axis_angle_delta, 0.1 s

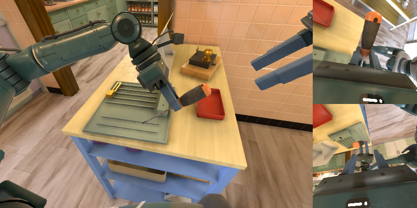R 387 -68 336, 2 67 -74, -100 -1 -4, 52. L 405 78 205, -9 -61 -79, -93 -23 28, 27. Base. Head 19 42. Camera 108 28 469, 70 25 -67, 33 -94 0

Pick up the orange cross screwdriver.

right position: -0.1 1.0 -1.2; rotation: 0.36 0.30 -0.88 8.2
left position: -0.3 -1.9 1.3; rotation: -0.32 -0.62 -0.72 16.2; gripper: 0.0
base: 0.0 0.0 0.0
head: -0.1 0.0
